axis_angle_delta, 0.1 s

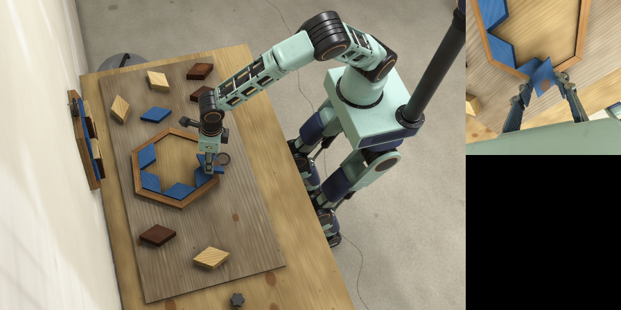R 535 73 98, 0 0 -100, -36 -93 0, 54. Base. Camera 753 865 1509, -18 -48 -86, -96 27 5

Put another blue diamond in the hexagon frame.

position: 1.1 -4.9 -0.2; rotation: 0.00 0.00 -1.00 7.5; gripper: 4.4
base: 0.0 0.0 0.0
